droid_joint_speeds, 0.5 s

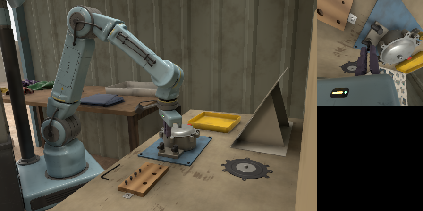R joints 47 17 -4 112 -8 66 -61, 343 -304 111, 4 15 -99, 24 96 15, 7. Torso joints 389. Base. Camera -103 -985 405, 51 83 -24, 85 -53 -4

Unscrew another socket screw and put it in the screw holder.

[0.42, 0.07, -0.12, 0.28, 0.23, -0.17, -0.48, 1.00, 0.000, 0.000, 0.000, 0.000]
